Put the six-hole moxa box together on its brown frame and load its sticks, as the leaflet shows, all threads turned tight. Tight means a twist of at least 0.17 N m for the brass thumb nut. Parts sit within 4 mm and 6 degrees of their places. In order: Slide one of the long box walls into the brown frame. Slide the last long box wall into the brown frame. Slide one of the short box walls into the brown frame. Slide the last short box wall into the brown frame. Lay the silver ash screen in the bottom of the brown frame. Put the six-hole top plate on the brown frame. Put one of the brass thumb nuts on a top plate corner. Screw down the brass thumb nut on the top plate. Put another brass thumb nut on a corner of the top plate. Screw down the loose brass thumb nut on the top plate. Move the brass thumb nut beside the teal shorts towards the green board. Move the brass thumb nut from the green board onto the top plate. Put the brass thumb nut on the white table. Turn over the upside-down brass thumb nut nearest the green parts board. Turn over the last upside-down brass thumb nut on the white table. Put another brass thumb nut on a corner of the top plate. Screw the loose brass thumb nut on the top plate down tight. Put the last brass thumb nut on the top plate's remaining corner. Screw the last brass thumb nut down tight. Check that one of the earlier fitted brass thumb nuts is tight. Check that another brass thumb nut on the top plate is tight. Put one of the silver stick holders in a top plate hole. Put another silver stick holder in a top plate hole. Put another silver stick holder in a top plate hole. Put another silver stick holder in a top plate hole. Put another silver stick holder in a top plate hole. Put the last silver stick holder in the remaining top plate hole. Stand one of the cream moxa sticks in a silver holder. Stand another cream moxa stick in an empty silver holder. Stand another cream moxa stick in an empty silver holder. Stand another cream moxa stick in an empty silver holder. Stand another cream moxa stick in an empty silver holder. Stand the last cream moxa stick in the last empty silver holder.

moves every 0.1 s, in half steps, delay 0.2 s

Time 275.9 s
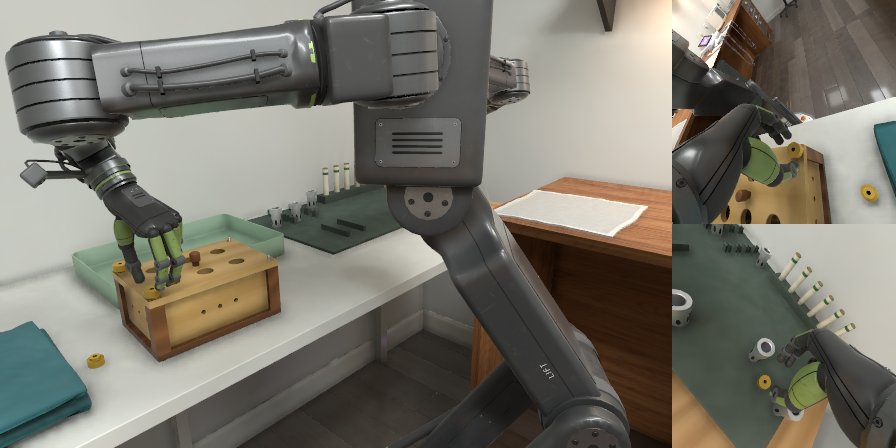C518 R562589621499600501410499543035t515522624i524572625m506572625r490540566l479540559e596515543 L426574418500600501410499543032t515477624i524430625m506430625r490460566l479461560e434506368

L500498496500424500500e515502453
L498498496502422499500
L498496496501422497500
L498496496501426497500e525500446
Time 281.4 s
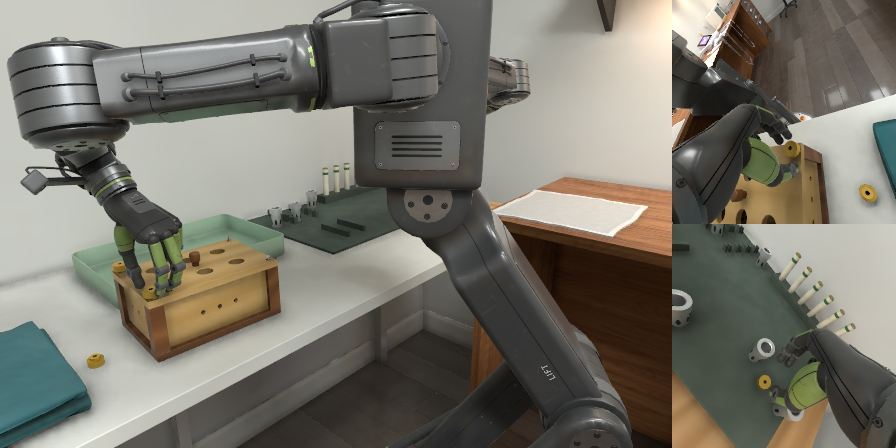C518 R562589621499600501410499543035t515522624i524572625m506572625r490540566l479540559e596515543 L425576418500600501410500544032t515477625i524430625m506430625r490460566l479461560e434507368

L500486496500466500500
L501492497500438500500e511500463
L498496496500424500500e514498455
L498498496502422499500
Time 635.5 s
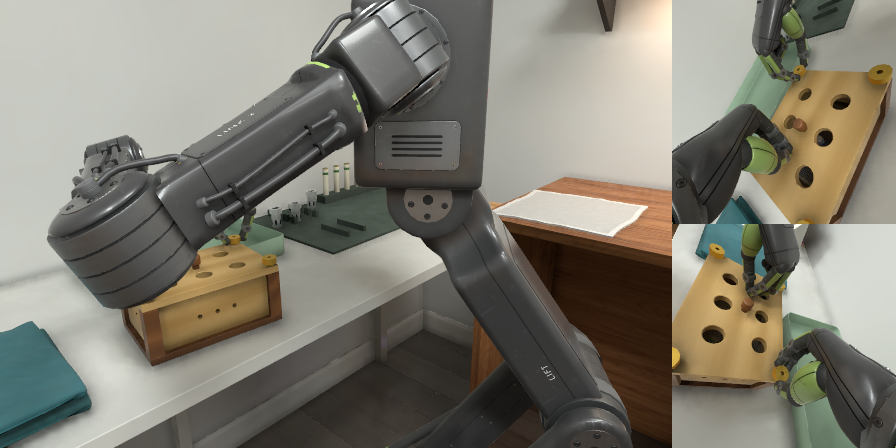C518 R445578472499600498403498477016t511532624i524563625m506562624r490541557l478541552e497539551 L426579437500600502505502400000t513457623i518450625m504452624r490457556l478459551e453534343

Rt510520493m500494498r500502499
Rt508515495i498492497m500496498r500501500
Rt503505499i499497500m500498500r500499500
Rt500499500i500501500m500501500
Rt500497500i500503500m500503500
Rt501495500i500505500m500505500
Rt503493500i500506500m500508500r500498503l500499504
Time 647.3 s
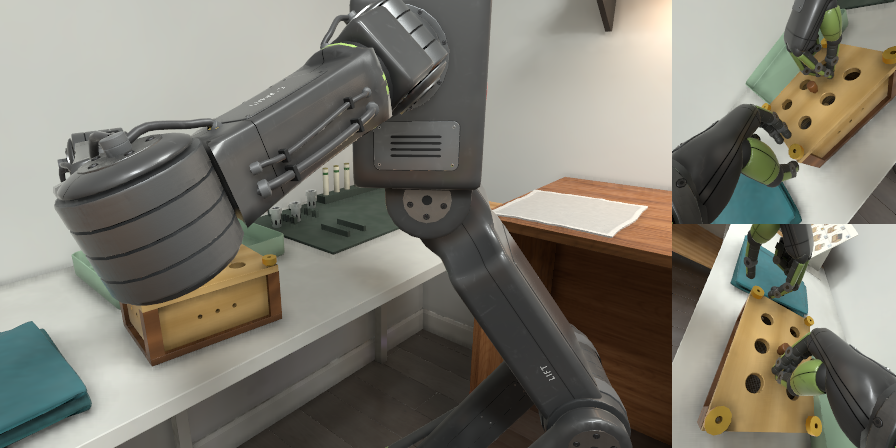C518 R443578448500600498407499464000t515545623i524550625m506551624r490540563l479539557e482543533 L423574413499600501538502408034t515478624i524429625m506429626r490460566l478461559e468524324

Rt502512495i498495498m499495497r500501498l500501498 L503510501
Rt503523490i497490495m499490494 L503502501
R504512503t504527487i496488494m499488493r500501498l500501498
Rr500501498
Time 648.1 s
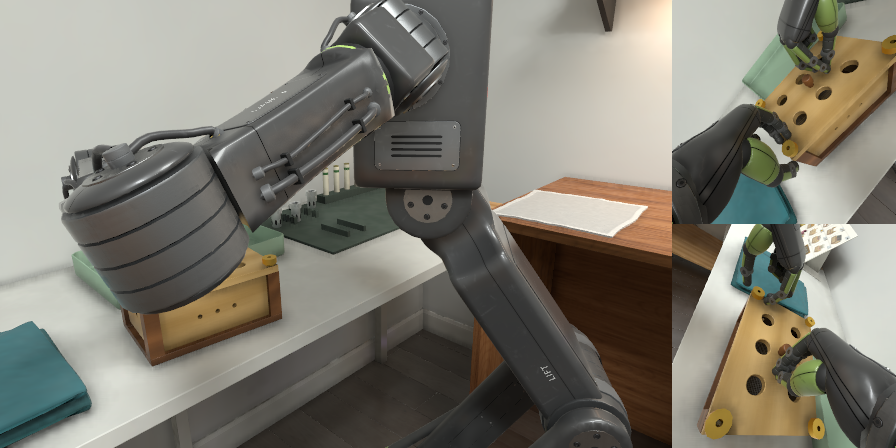C518 R443578448499600497407498463000t515545623i523549625m507550624r490542558l478541552e482544533 L423578413499600501538501408034t515478624i524429625m506429626r490460566l478461559e468525324

Rr500501499
hold
hold
L501502502
L501506502t500494500i500505500m500505500
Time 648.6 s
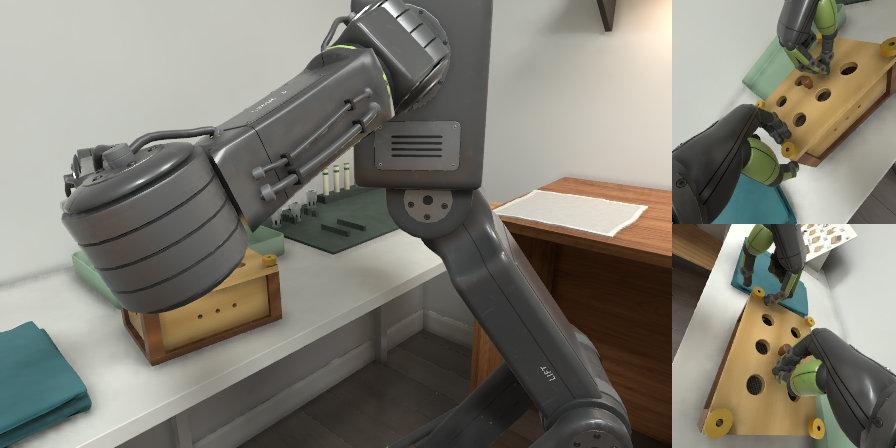C518 R443578448499600497407498463000t515545623i523549625m508550624r490543556l478542551e482544533 L424578414499600501538502408034t515478624i524429625m506429626r490460566l478461559e468525324

Lt500489500i500511500
Lt500493500m500506500
L501498502t500496500i500504500m500505500
Lt500502500i499499500m500505500
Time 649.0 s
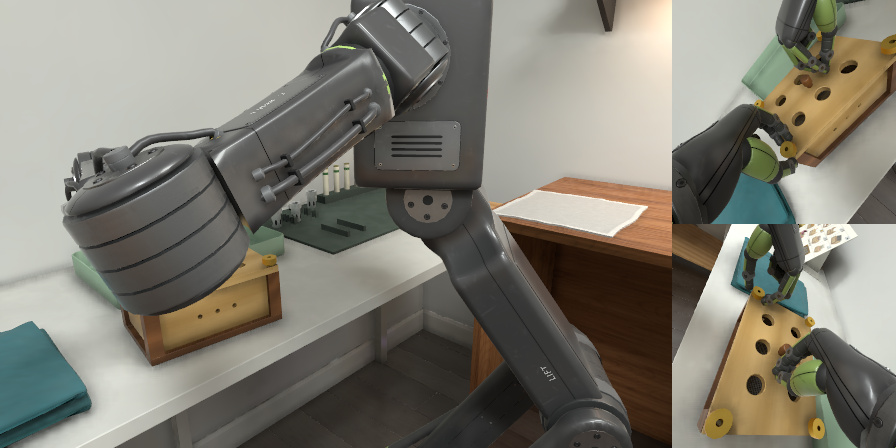C518 R443578448499600497407498463000t515545623i523549625m508550624r490543556l478542551e482544533 L424579414499600501538502408022t515471624i524436625m506433625r490460566l478461559e468525325

Lt501489497i499506498m500504498r500500499l500500499
Lt502476491i498512496m499509495r500500497l501500497
Lt502475491i498513496
Lt502478492r500500497l501499497
L499498503500510500500r500500497l501499498
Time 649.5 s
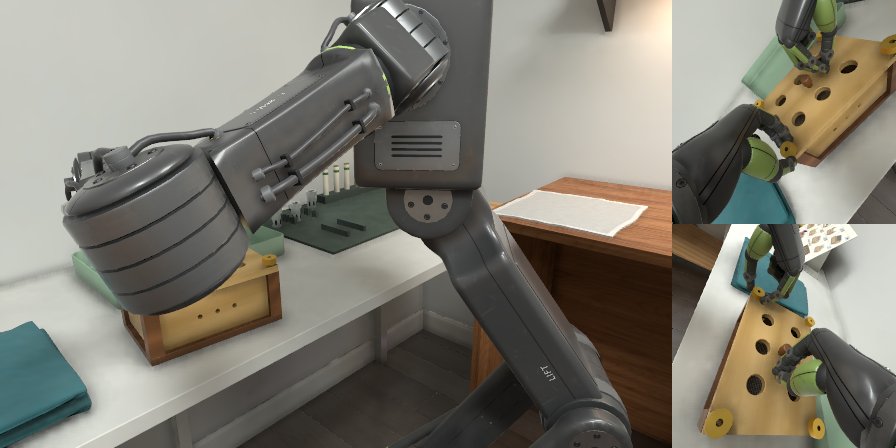C518 R443578448499600497407498463000t515545623i523549625m508550624r490543556l478542551e482544533 L424579414499600501538501408017t515469624i524437625m506438625r490460565l479461558e468525325

L499498503500522500500l500500498
L501498502498532501500t503477492i498513496m500508497r500500497l500500498
L502498504498540501500t502474490i498515495m500510496l500500498
L502498504500544500500t501472488i498516494m500510495r500499497l500499498
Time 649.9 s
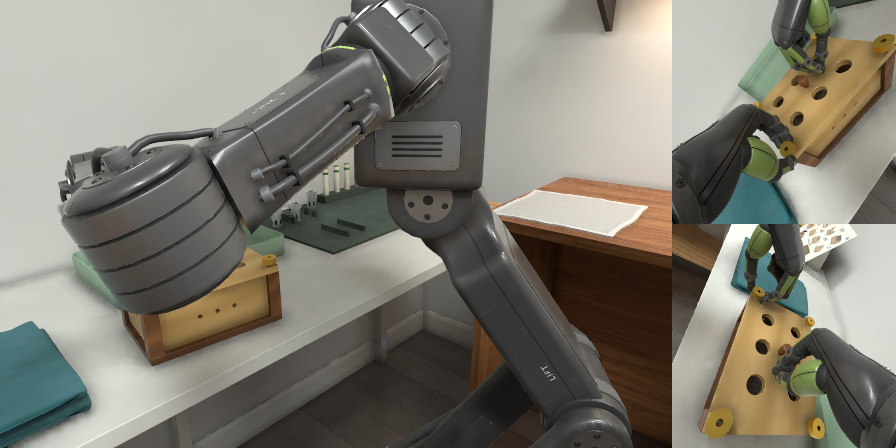C518 R443578448499600497407498463000t515545623i523549625m508550624r490543556l478542551e482544533 L424579414499600501531502405016t516469624i524437625m506438624r490460561l479460555e467525325

L502498504500544500500t499471488i497517494l500499498
L504498503500544500500t497473489i497516495m500508497r500499498
L504498503500544500500m500507497r500499498l500499499
L504498503500544500500t494474490m501506498l500499499e476502523
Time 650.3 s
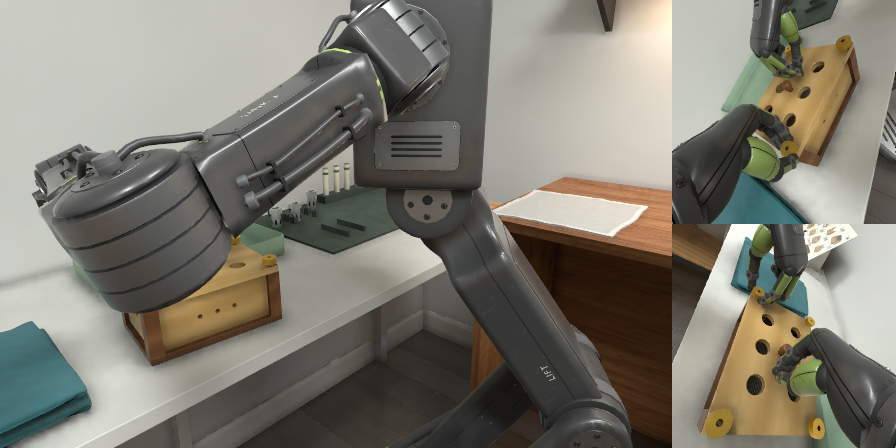C518 R443578448499600497407498463000t515545623i523549625m508550624r490543556l478542551e482544533 L423579414499600501500501400015t520468624i524437625m505440624r490459558l479459552e464527328

L505498502498540501500t491477491i499515495m501505498r500499499
L504498503498524501500t489478492m501505498r499498499
Lt489481492i499511496
L501498502500502500500t488482493i499510497m500505498
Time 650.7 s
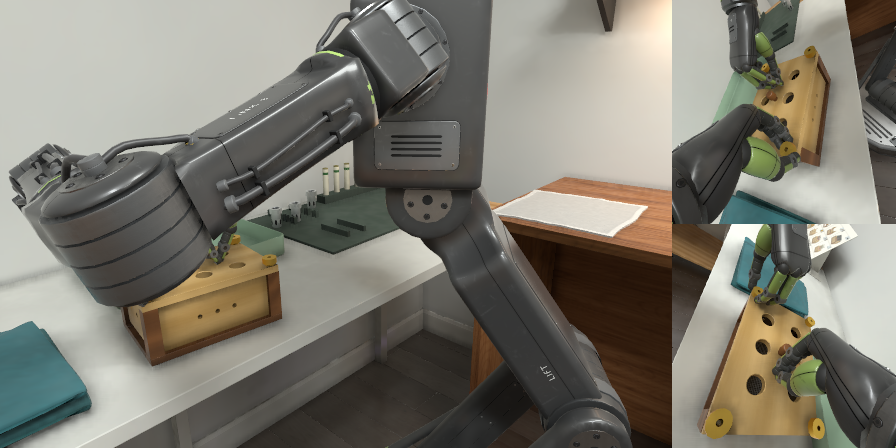C518 R443578448499600497407498463000t515545623i523549625m508550624r490543556l478542551e482544533 L424579414499600502468501405014t522468624i524438625m506439625r490458556l478458551e459528333

Lt488482493i499509497
L501498502500504500500
L501498502498514501500
L502498504498528501500
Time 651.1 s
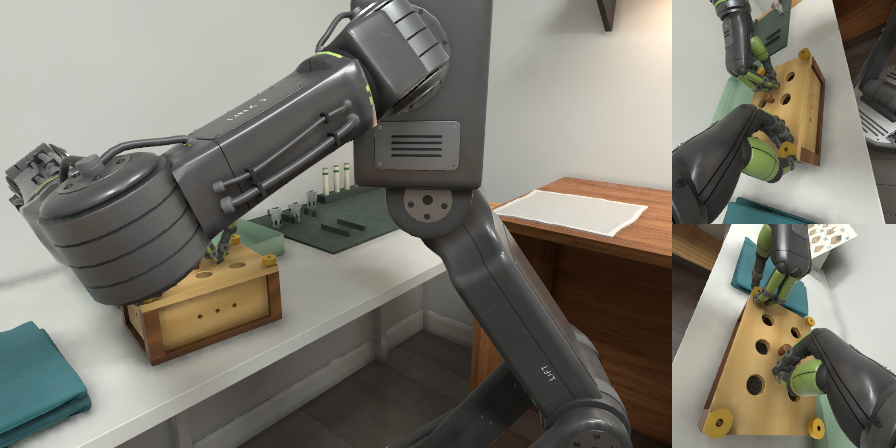C518 R443578448499600497407498463000t515545623i523549625m508550624r490543556l478542551e482544533 L424579414499600502466502406016t516469624i525438625m505438625r489457556l478458551e459528333

L502498504500538500500t497479493i497512496m501507497
L503498501500544500500t504481494
L504500500498548501500t508482495i497515495
L506500499497548499500t508485496m500504499
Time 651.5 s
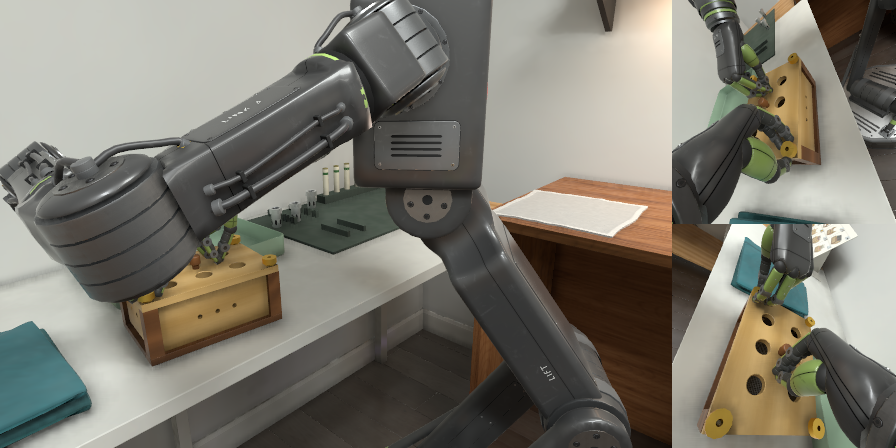C518 R443578448499600497407498463000t515545623i523549625m508550624r490543556l478542551e482544533 L423579414499600502450501414012t506466622i525437626m506440624r489457556l478458551e456529337

L507500496497542499500i498513496m500502499
L507500496499534498500t506485496i497512496m500501500
L507500496499520498500t505487496m500498500
Lt506488497i498511497m500498501
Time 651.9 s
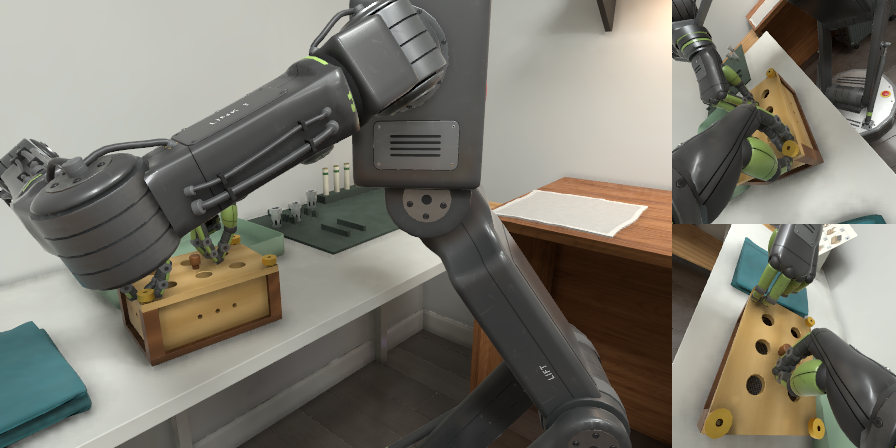C518 R443578448499600497407498463000t515545623i523549625m508550624r490543556l478542551e482544533 L423579415499600502424501435012t510467623i525437626m506442624r489457556l478458551e451530344

Lt506489497
Lt507488497i499512496
Lt505491498i499509498m500501500
Lt502497499i499503499
Lt500501500i499498500m500499500
Lt500502500i500496500m500496500
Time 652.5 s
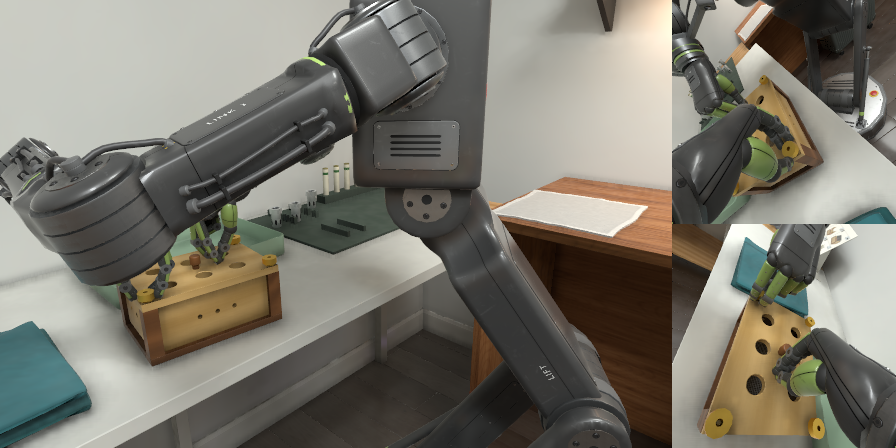C518 R443578448499600497407498463000t515545623i523549625m508550624r490543556l478542551e482544533 L423578415500600503419501442015t510469624i524437626m506440625r489457556l478458551e449530346

Lt500504500i500494500m500494500
Lt503508500i500493500m500490500r500502504l500502504
Lt505507500r500501503l500501503
Lt504504500i500496499m500496500r500502507l501502505
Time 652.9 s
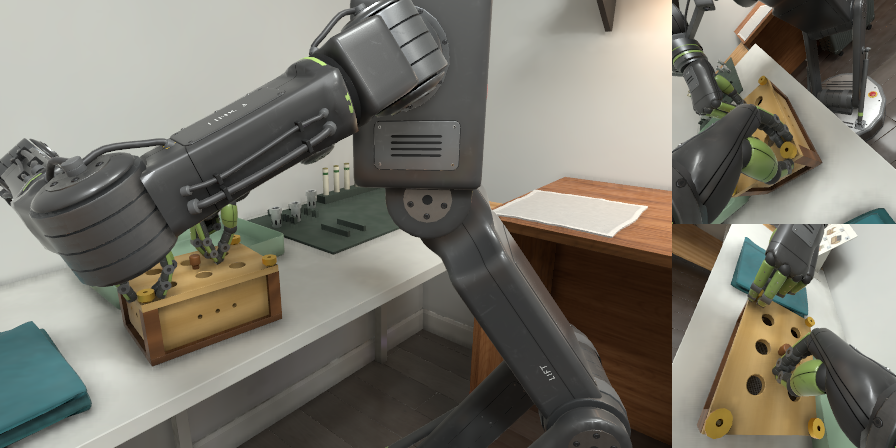C518 R443578448499600497407498463000t515545623i523549625m508550624r490543556l478542551e482544533 L424579414500600502419501442024t509473624i524432626m506435625r489457556l478458551e450530346

L501498502498494501500t503500500r500501504l501500503
L500498500498458501500r500500504l500500503
L502496499500420500500i500501500r500500502l500500502e541490438
L502496499500404500500r500500502
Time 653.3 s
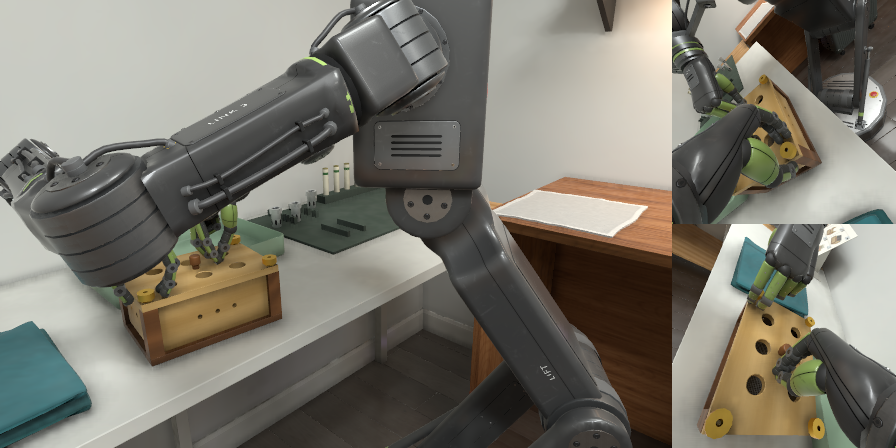C518 R443578448499600497407498463000t515545623i523549625m508550624r490543556l478542551e482544533 L424579414500600501422501437034t514478624i524428625m506429625r490459563l478460556e450530346

L502496499500408500500r500500502l501500501
L501496502503444501500r500500502l501500501
L502496504503480501500r500501501
hold
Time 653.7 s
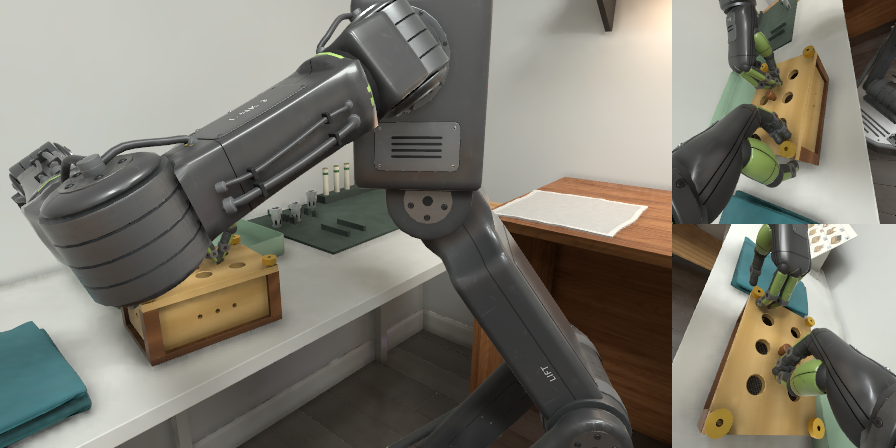C518 R443578448499600497407498464000t515545623i523549625m508550624r490543556l478542551e482544533 L424578414500600501476501403033t515477624i524429625m506429625r490459565l478460558e459528333

Ll500501501
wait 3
L502500499
hold
hold
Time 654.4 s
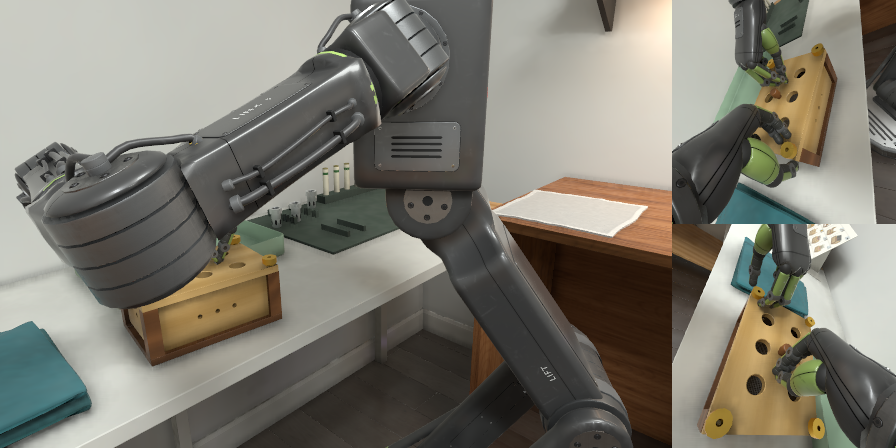C518 R443578448499600497407498463000t515545623i523549625m508550624r490543556l478542551e482544533 L424578414499600502480502402033t515477624i524429625m506429625r490460566l478461560e461527331

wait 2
L502500504t500495500i500504500m500505500
Lt500490500i500511500m500510500
Lt500498500i500501500m500501500
Lt501488497i499505499m500505498r500499498l501499498
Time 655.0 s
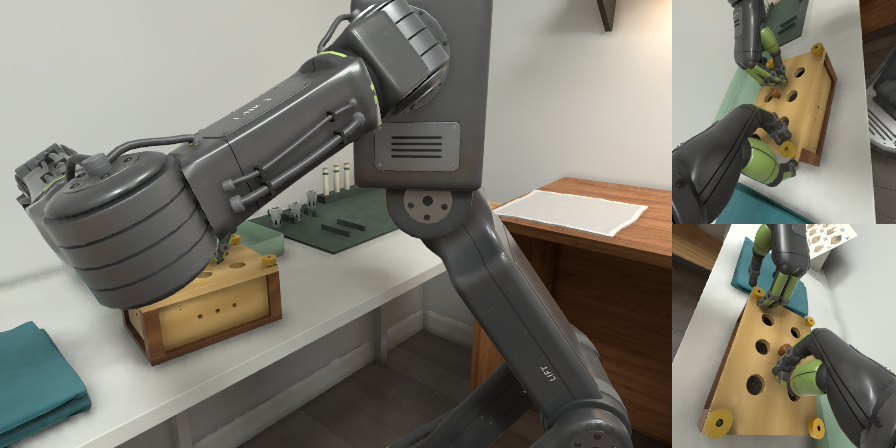C518 R443578448499600497407498463000t515545623i523549625m508550624r490543556l478542551e482544533 L424579414499600502480502402028t515474624i524431625m506432625r490460566l478461560e461527331

Lt502477492i499509497m500509496r500500497
Lt503470488i498515495m500514494r500500497l501500497
L502496504498502501500r500500497l501500497
L502496504498510501500t503472488m499513495r500500497
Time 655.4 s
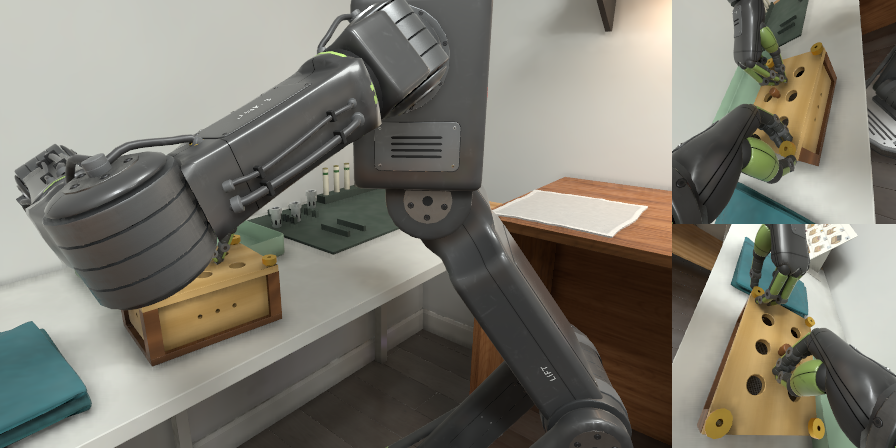C518 R443578448499600497407498463000t515545623i523549625m508550624r490543556l478542551e482544533 L424579414499600502480501402017t515468623i524436624m506437624r490460564l479460558e461527331

L502496504500518500500i498513496r500500497l500500498
L504496503500526500500r500500497l500500498
L504496503500534500500m500512495l500500498
L504498503500536500500i499514495r500499497l500499498
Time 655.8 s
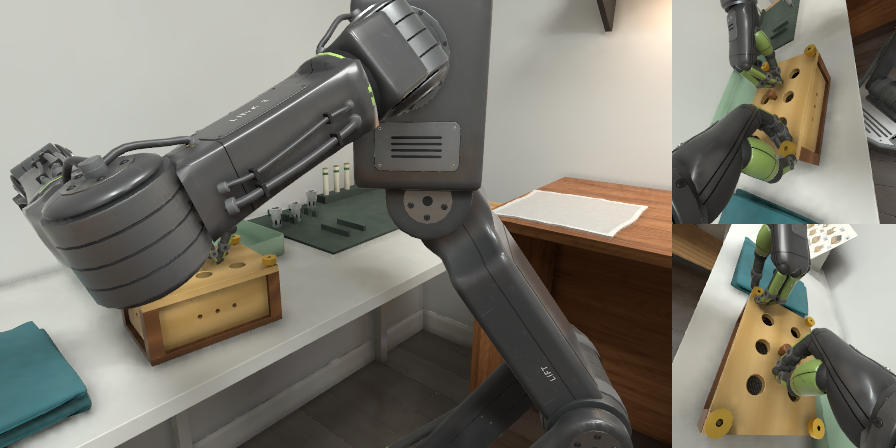C518 R443578448499600497407498463000t515545623i523549625m508550624r490543556l478542551e482544533 L424579414499600501471501404016t516468623i523436625m506438624r490460560l479461555e460528332

L504498503500536500500
L505498502500538500500
L505498502500538500500t496472488m500509496r500499499l500499499
L505498502499536498500
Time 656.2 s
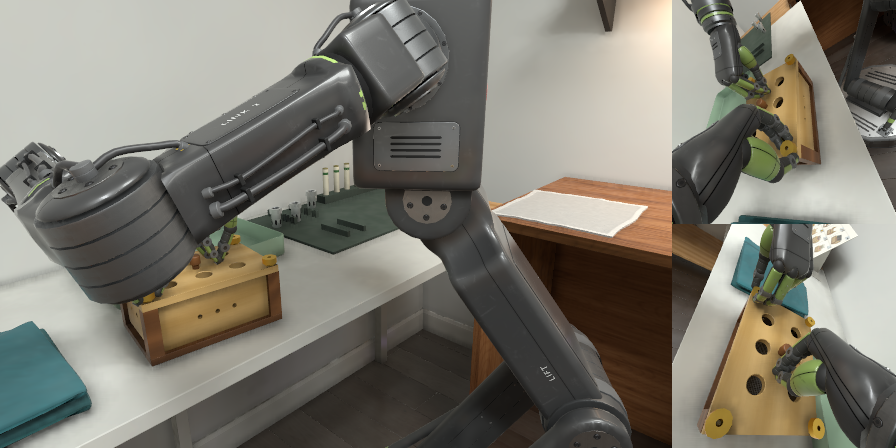C518 R443578448499600497407498463000t515545623i523549625m508550624r490543556l478542551e482544533 L423579414499600502447501415015t521468623i524436625m506440624r490459557l478460552e456529337

L504498500497534499500
L506496499498522501500t492473488r500499499l500499499
hold
hold
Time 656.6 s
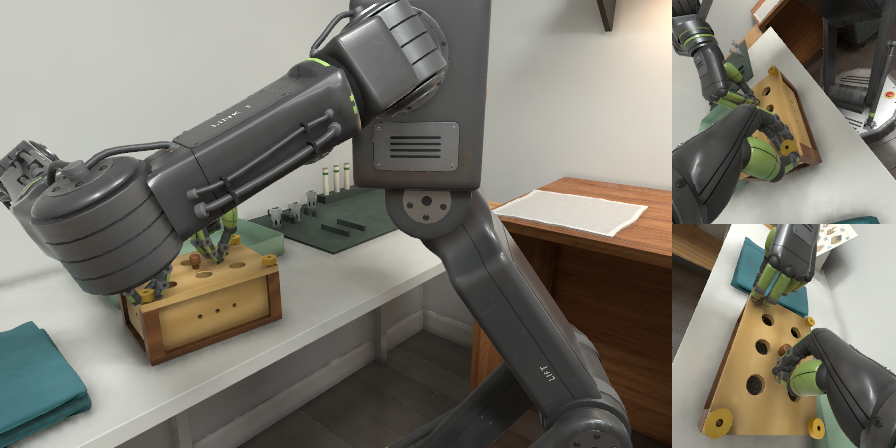C518 R443578448499600497407498463000t515545623i523549625m508550624r490543556l478542551e482544533 L423579414499600502428501430014t520467623i525435625m505441623r490458557l478459551e452530343

L507498501499502498500
L507498501t495474489i497516495r499499500
hold
hold
hold
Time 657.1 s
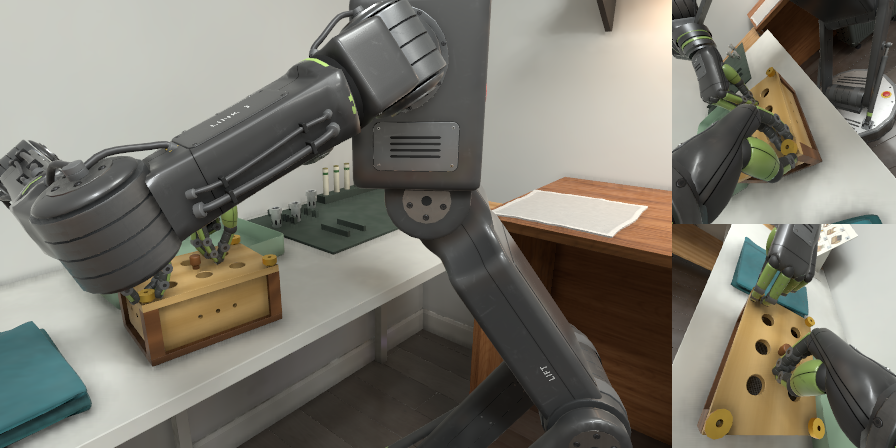C518 R443578448499600497407498463000t515545623i523549625m508550624r490543556l478542551e482544533 L423579414499600502427501431014t517467623i525435625m505441623r490457556l478458551e451530343

Lt496475489m501506497
Lt505476491i497518494m500507497
Lt511483495m500506498
Lt510488497i497514496m500504499
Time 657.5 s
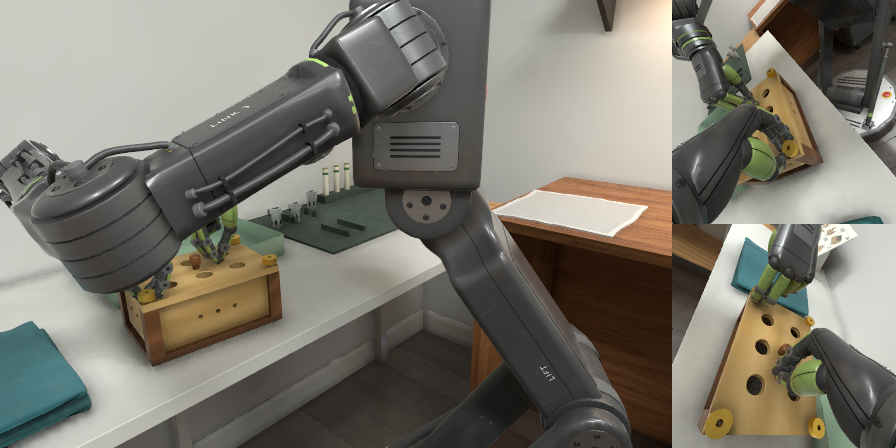C518 R443578448499600497407498463000t515545623i523549625m508550624r490543556l478542551e482544533 L423579415499600502427501432005t504460620i525437625m506443623r489457556l478458551e451530343

L505496496t504496499i498505499m500501500
L505494496t500500499i500498500m500498500
Lt500502499i500496499m500496499
L505496496t500504499i500495499m500495499
Lt506512502i500492500m500489501r500500503l500501501
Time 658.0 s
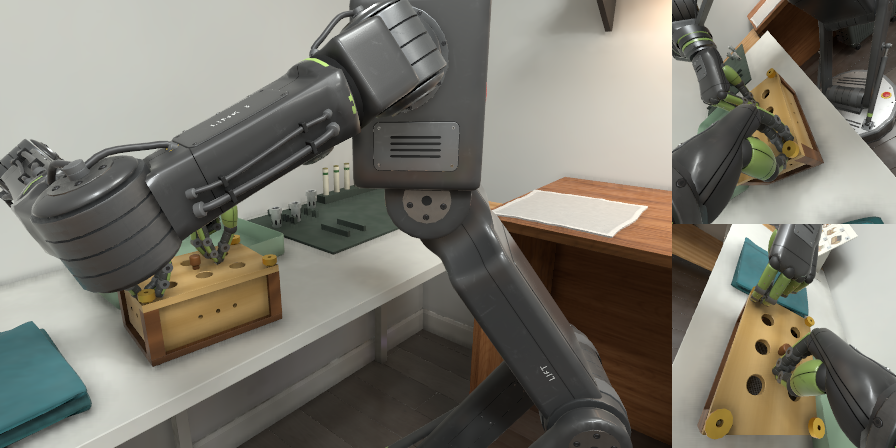C518 R443578448499600497407498463000t515545623i523549625m508550624r490543556l478542551e482544533 L424578415500600502427501432007t504462621i525436625m506443624r489457556l478458551e451530344

Lt509515504i499496501m501487502r500501504l501503503
Lt511515504i499498501m501491502r501504505l501502506
L501498502t507506502m500497501r500502505l501501504
L501482502t503500500r500500504e495486498
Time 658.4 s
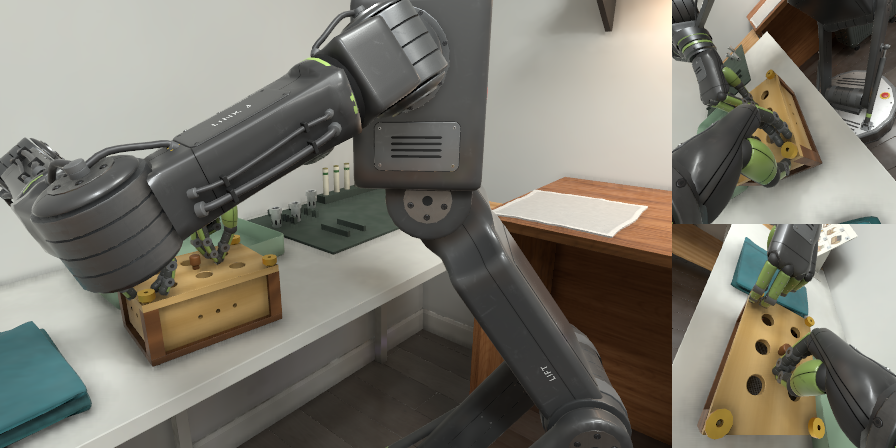C518 R443578448499600497407498463000t515545623i523549625m508550624r490543556l478542551e482544533 L424578414500600502427501432028t508473622i525429625m506431624r490457558l478459552e451530343

L498464505500498500500t501498500m500501500r500499503l500500502
L483466524500488500500r500500502
L467482547500478500500r500500502l500500502
L458492561500472500500
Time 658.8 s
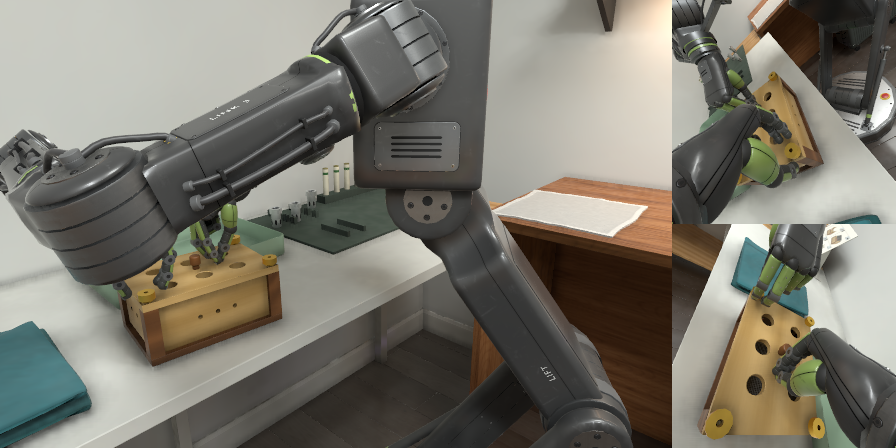C518 R443578448499600497407498463000t515545623i523549625m508550624r490543556l478542551e482544533 L424575414500600502427501431035t515478624i524429625m506428625r490459564l478460556e451528343

L455496567500470500500r500500501l501500501
L453498568500468500500l501500501
L453498568500468500500
L456498564501470502500
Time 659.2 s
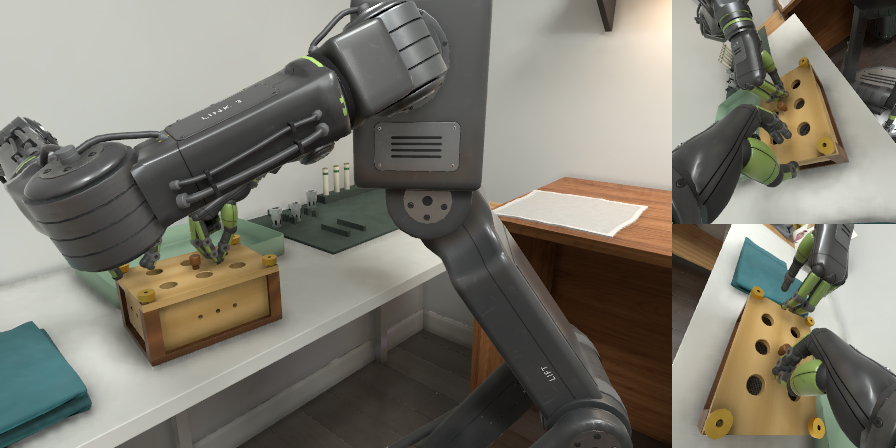C518 R443578448499600497407498463000t515545623i523549625m508550624r490543556l478542551e482544533 L415572426500600502442501419034t515478624i524429625m506429625r490459566l478460558e446529351

L461502557499472503500
L476512538499482503500
L491520518501492502500
L500524504
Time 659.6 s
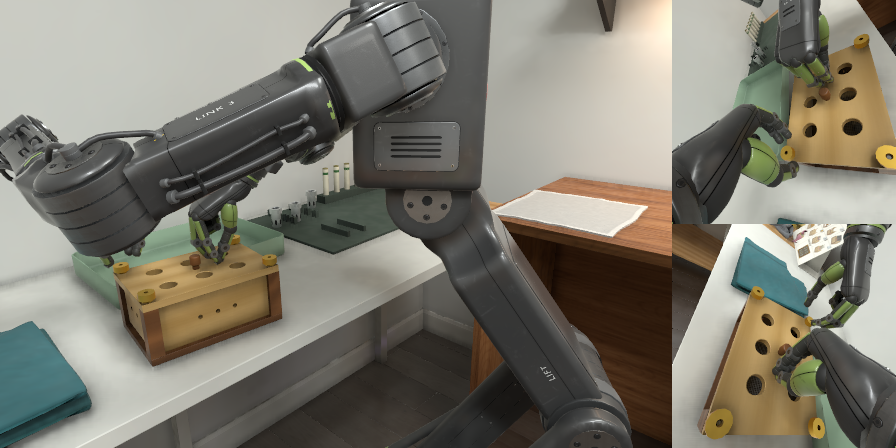C518 R443578448499600497407498463000t515545623i523549625m508550624r490543556l478542551e482544533 L405573440500600501462501407034t515478624i524429625m506429625r490459566l479460559e441529362

L502522499
L502514499
hold
hold
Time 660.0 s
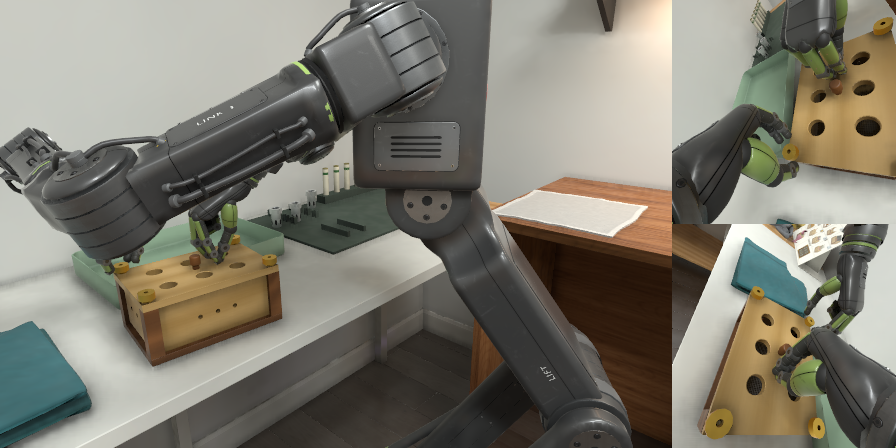C518 R443578448499600497407498463000t515545623i523549625m508550624r490543556l478542551e482544533 L404578442500600502465501406034t515478624i524429625m506429625r490459566l479460559e441532364

hold
L502498499
L501498497t500494500i500506500m500506500
L501498497t500497500i500502500m500501500
Lt501487497i499507498m500506498r500500498l500500499
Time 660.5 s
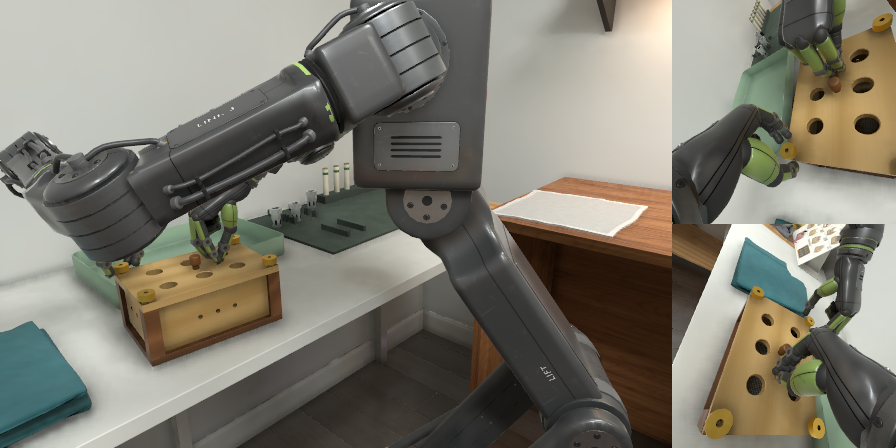C518 R443578448499600497407498463000t515545623i523549625m508550624r490543556l478542551e482544533 L403578441500600502465501406034t515478624i524429626m506429625r490459566l479460559e442532364

Lt500496500i500506500m500505500r500501500l500501500
Li500504501m500504501r500500501
Lt500504501i500497501m500500501r500500501
Lt501490497i499504498m500503498r500500499l500500499
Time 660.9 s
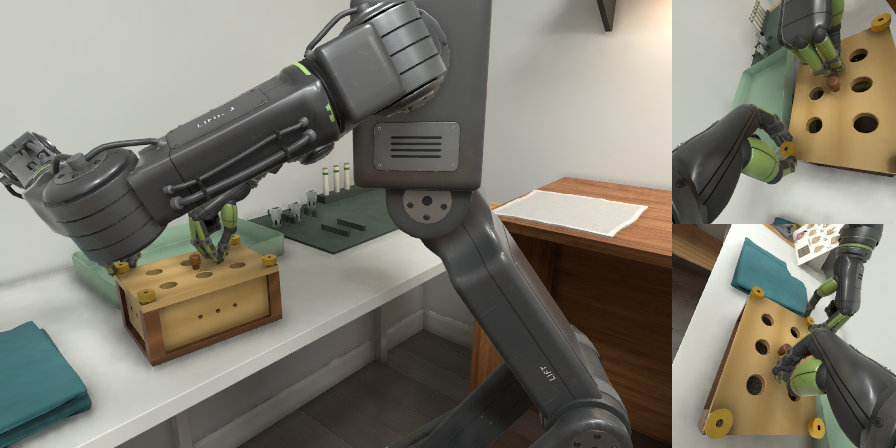C518 R443578448499600497407498463000t515545623i523549625m508550624r490543556l478542551e482544533 L403578441500600502465502406021t515471624i524435625m506435625r490460565l479461559e442532364

Lt502478492i498510496m499509495r500500497l501499498
Lt502475491i498513496m499511495l501499497
L503498501498508501500t502482494i499509497m499508497r500500497
L503498501498516501500t502481494i499510497m500509497r500500497l500500498
L502498504500524500500r500500497l500500498e490488520
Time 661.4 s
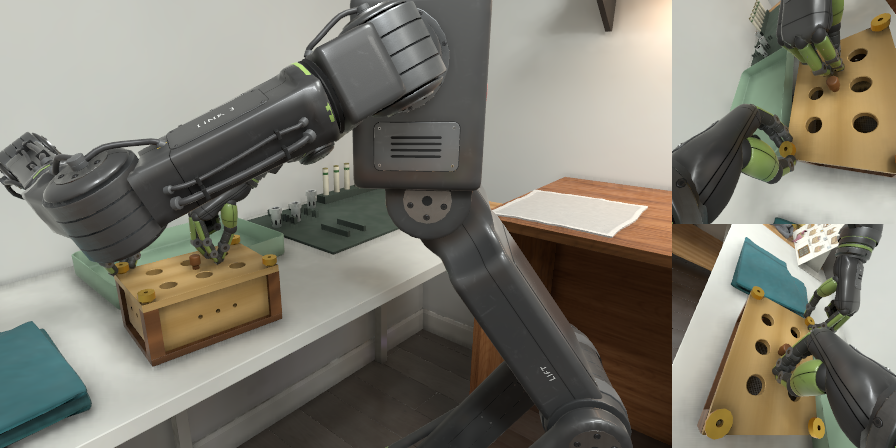C518 R443578448499600497407498463000t515545623i523549625m508550624r490543556l478542551e482544533 L403578441500600502465501406017t515469623i523436625m506436624r490460563l479460557e442532364

L501498502500530500500r500500497l500500498
L503498501500532500500
L503498501500532500500r500499497l500499498
L503498501500532500500t499478492i498512496m500509496l500499498
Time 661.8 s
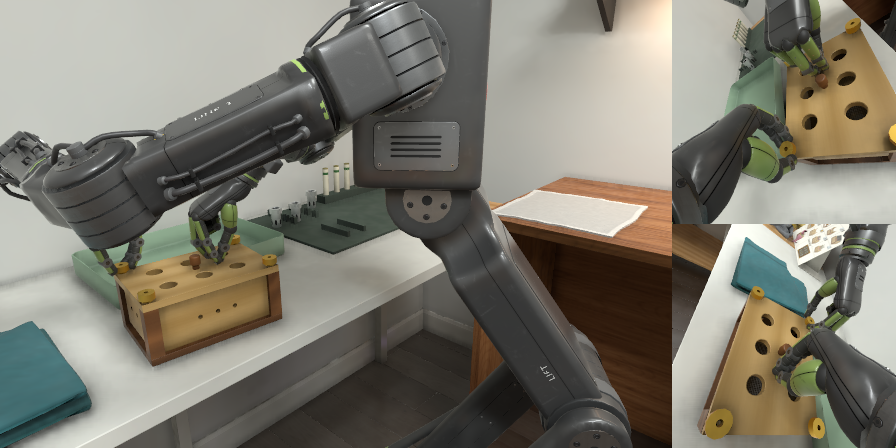C518 R443578448499600497407498463000t515545623i523549625m508550624r490543556l478542551e482544533 L403578441499600501447501415016t517468624i524437625m506437624r490460560l479460554e440530368

L504498500500532500500t498475490i498513496m500510496l500499498
L504498500500532500500t498473488i498515495m500511495r500499498
L504498500498528501500t497473489l500499499
L504498500498518501500t495473489r499499499
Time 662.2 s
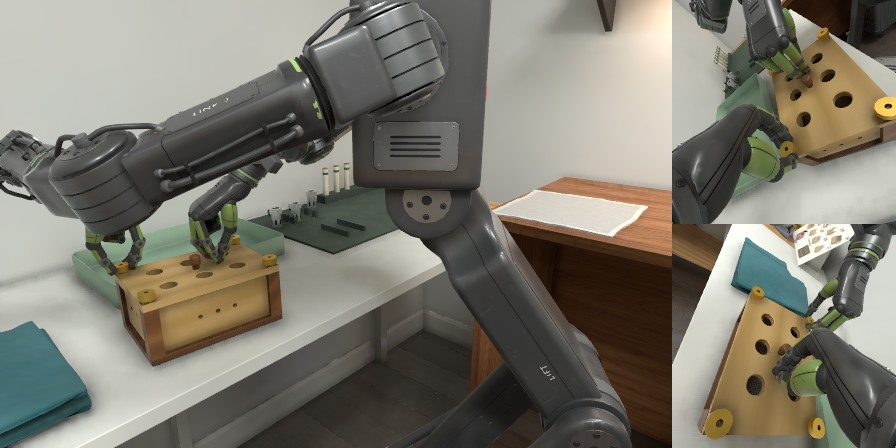C518 R443578448499600497407498463000t515545623i523549625m508550624r490543556l478542551e482544533 L403578441500600502429501430015t520468623i523436625m506439624r490459557l478459552e438529375

Lm500509496r499498499
Lt493473488
hold
Lt494480492i498511496m501507497
L504496500t498493498i499504499m500502499
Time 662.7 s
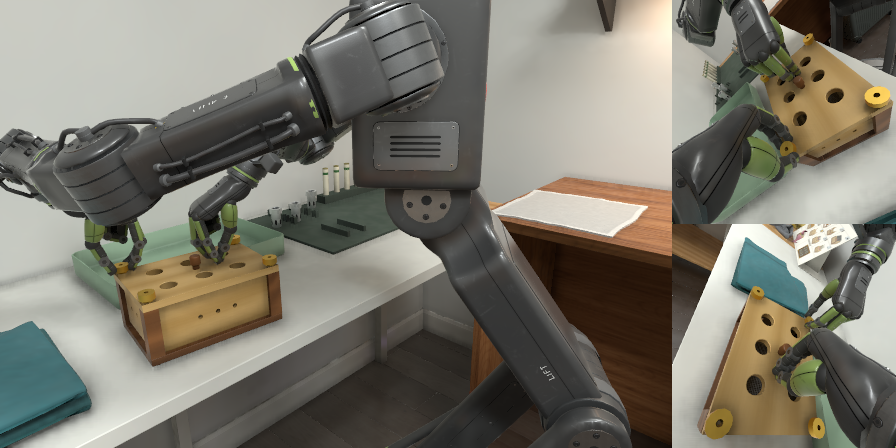C518 R443578448499600497407498463000t515545623i523549625m508550624r490543556l478542551e482544533 L403578441499600502422500438014t521467623i524437625m505439624r490457556l478458551e437528379

L504494500t500501500i500499500m500499500r500501500
Lt500503500i500497500m500497500
Lt500504500i500495500m500495500
Lt497508500i500493500m501492500r500500503l501502502
Lt495507500i500495500m501493501r500501504l500501503
Lm501496501r500501507l501502506
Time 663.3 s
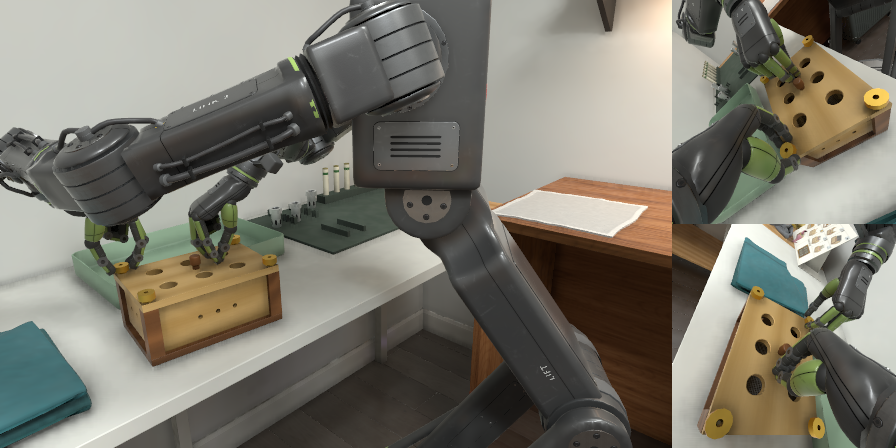C518 R443578448499600497407498463000t515545623i523549625m508550624r490543556l478542551e482544533 L404578441499600501422500438022t521471624i523434625m505436624r490458556l478458551e437528379

R503508505 L501496502t497501501
R503486505 L501478502r500501505l500500502
R502462508t503524488 L501458497t499500500l500500502
R500446522t502512494i499497498m498497497r500499502l500499501 L497444484500494500500t499500500r500500502
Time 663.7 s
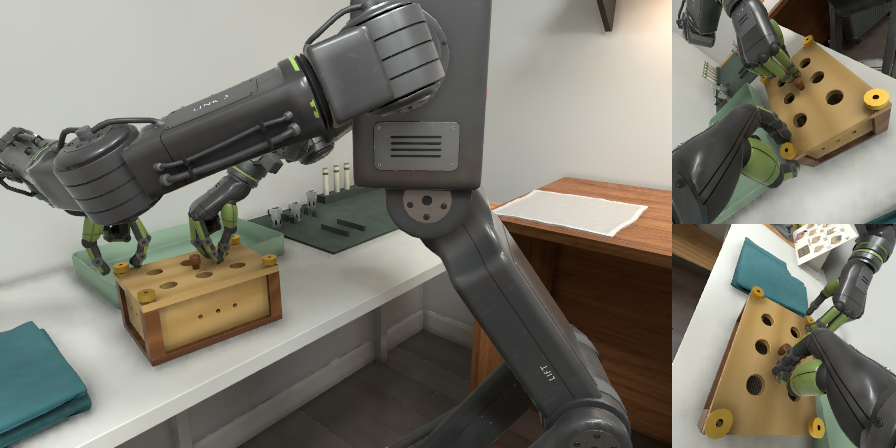C518 R443578448499600497407498463000t515545623i523549625m508550624r490543556l478542551e482544533 L404578441499600501422500438034t517478624i524429625m506429625r490459563l479461557e437527379

R499454543500498500500t500488501i502515502m499514501r500499503l501498506 L490442467500486500500r500500501
R495476572t500474502i502525502m500523502r500498508l501498505e532466565 L482446444500474500500l501500501e502476445
R492496593500498500500t500475503i501521501m501523502r500498507 L476456425500466500500e509476429
R492506602500498500500t500480500i499514498m500515500l500500502 L476460418500464500500e516482428
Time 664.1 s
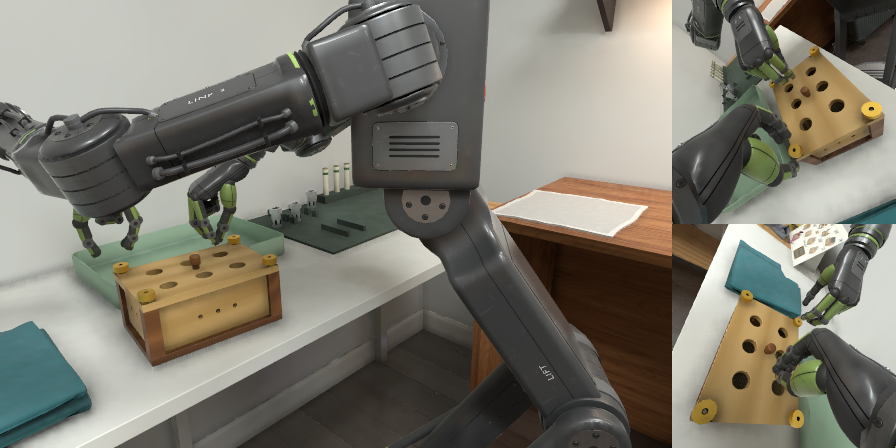C518 R442570453499600498407499463000t515546622i524554626m506553624r490542558l478540553e481539537 L402567438499600502425500434034t515478624i524429625m506429625r490460566l478461558e436524374

R494510601500498500500i499506498r500500502 L477460422500462500500
R494510601500498500500t500495500r500500502l500500502 L482462422500462500500
R497510602500498500500 L486464422500462500500
R499510603500498500500l500500502 L490464425500462500500
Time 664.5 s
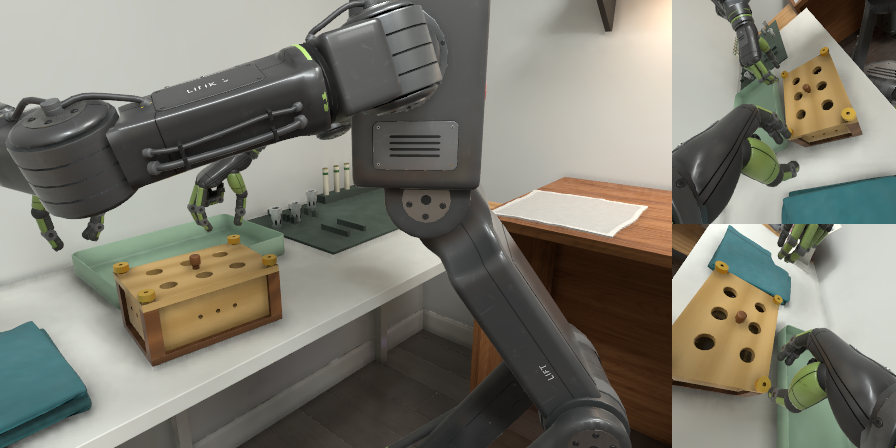C518 R440571475499600498408498462043t515518624i524576625m507577625r490540565l478539557e496532554 L396558421499600501445500416034t515478625i524429625m506429625r490460566l479461559e439519358

R501512602500498500500 L492464428500464500500
R503512601500498500500l501500501 L495464431500464500500
R505512600500498500500 L500466431500462500500
R506512599 L505466433500462500500
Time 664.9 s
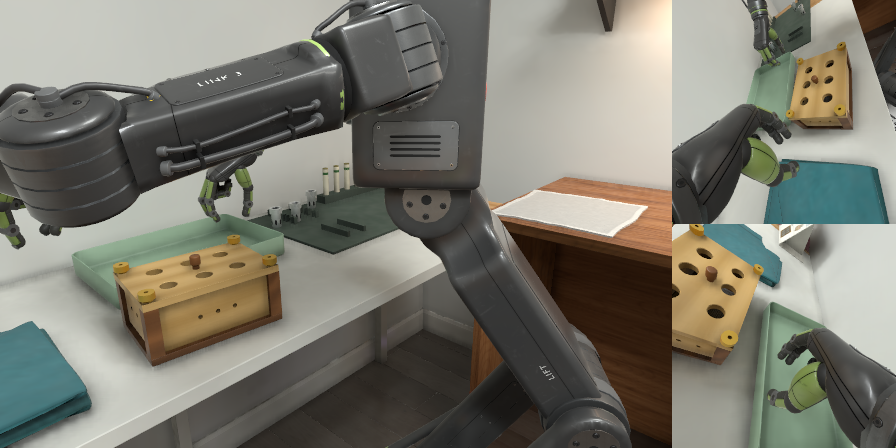C518 R439573500499600498408498460046t515516625i524577625m507577625r490540566l478539559e517523567 L393550402498600501475501403034t515478625i524429625m506429625r490460566l479461559e448516341

R510514602502498499500 L506466435500462500500e542480448
R514514600 L509466437500464500500e546474448
R515514599500498500500 L515466439500464500500e546478453
R518516600500496500500 L517466440500462500500e548480457
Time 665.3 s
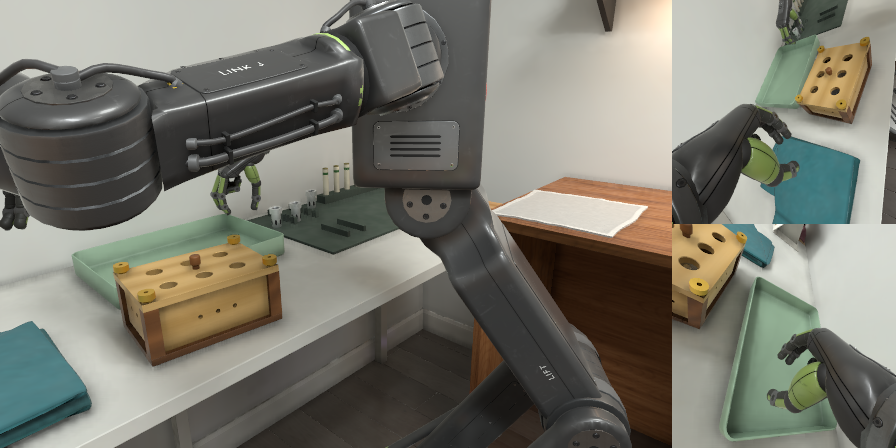C518 R440576520499600499409498459046t515516625i524577625m507577625r490540566l479539559e526518570 L394543389498600501500501400034t515478625i524429625m506429625r490460566l479461559e455513332

R522516599 L520464441500462500500
R523516598500498500500 L523466442500462500500
R527516596500496500500 L526468445500464500500
R531518594 L532468447502464499500
